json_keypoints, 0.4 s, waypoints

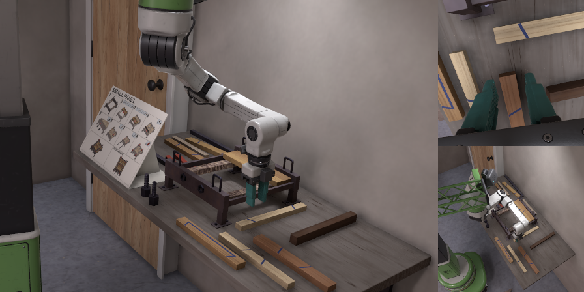R 625 -75 129, 7 2 -100, 96 26 7, 37. Base. Camera -124 -1351 842, 40 85 -35, 91 -40 8
{"arm": {"points": [616.8, -77.4, 249.0, 597.4, -82.1, 127.3, 652.1, -67.6, 131.3]}, "base": [0.0, 0.0, 0.000]}

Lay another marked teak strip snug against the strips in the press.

{"arm": {"points": [564.5, -207.5, 173.5, 537.1, -214.6, 53.5, 591.9, -200.3, 53.5]}, "base": [0.1, -0.1, 0.000]}
